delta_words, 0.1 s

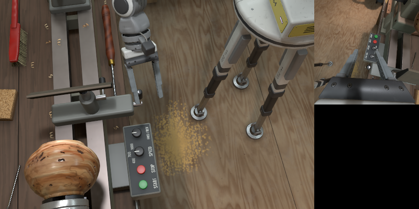R -25 791 350, 16 76 -64, -95 -6 -31, 52. Camera 1083, 0 92 38, 100 0 0

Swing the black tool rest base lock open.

R left 21 down 42 away 13 tipnear 3 cw 9 tipright 4
